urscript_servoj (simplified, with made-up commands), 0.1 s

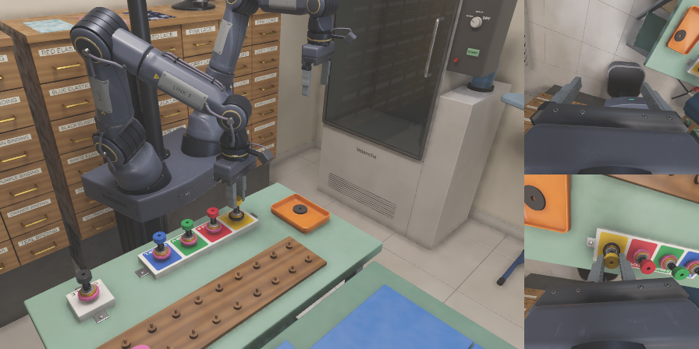R joints -6 22 6 103 -25 62 -157, 439 -179 78, 0 0 -100, 4 -100 0, 27. L joints -24 14 -11 78 -17 93 13, 442 213 260, 0 0 -100, 0 -100 0, 110. Torso joints 460. Base. Camera 928 -832 624, -46 73 -50, 84 54 1
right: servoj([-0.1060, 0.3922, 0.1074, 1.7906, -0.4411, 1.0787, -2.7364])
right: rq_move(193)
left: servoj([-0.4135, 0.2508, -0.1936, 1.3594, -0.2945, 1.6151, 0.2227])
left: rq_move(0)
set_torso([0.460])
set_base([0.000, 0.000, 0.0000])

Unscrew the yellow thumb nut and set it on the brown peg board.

right: servoj([-0.0643, 0.3952, 0.1600, 1.7917, -0.4621, 1.0848, -2.9891])
right: rq_move(255)
set_base([0.000, 0.000, 0.0001])
